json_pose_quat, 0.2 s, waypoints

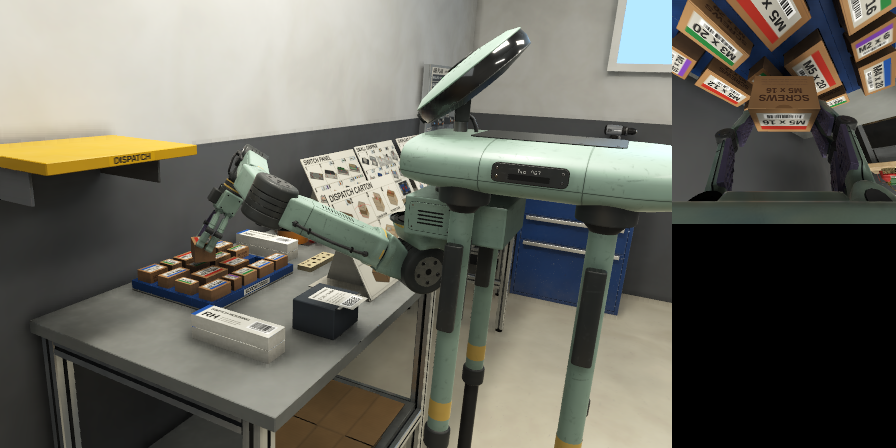R 801 62 130, 33 42 -85, -78 62 0, 71. Base. Camera -152 1085 553, 46 -85 -26, -87 -49 4
{"arm": {"position": [0.801, 0.062, 0.130], "rotation": [0.250, -0.416, 0.866, 0.122], "gripper": 0.071}, "base": [0.000, 0.000, 0.000]}

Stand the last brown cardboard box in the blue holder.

{"arm": {"position": [0.794, 0.033, 0.129], "rotation": [0.259, -0.343, 0.897, 0.101], "gripper": 0.062}}
